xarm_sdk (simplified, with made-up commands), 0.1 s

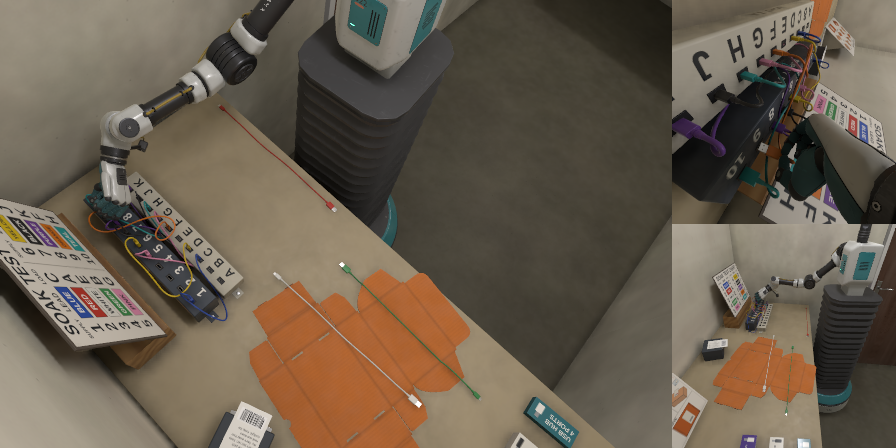R 692 -302 925, 83 -22 -51, 19 98 -11, 0, tips 16 38 106, 19 52 108, 6 44 66, -10 42 59, -21 40 54. Base. Camera 799 367 2041, -38 -16 -91, -60 79 11
arm.set_servo_cartesian([691.6, -302.4, 925.5, -167.6, 58.2, 179.5])
arm.set_gripper_position(0)
arm.move_thumb(16.4, 38.3, 106.4)
arm.move_index(19.0, 51.8, 108.2)
arm.move_middle(6.2, 44.3, 66.1)
arm.move_ring(-9.6, 42.1, 59.2)
arm.move_little(-21.3, 40.4, 53.9)
base.move(0.0, 0.0, 0.0)

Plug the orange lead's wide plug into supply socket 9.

arm.set_servo_cartesian([690.1, -301.2, 925.4, -165.6, 62.3, 181.7])
arm.move_thumb(18.4, 45.4, 103.4)
arm.move_index(20.1, 44.9, 104.1)
arm.move_middle(6.2, 44.5, 66.7)
arm.move_ring(-10.6, 42.1, 58.2)
arm.move_little(-21.4, 40.4, 52.9)
base.move(0.0, 0.1, 0.0)
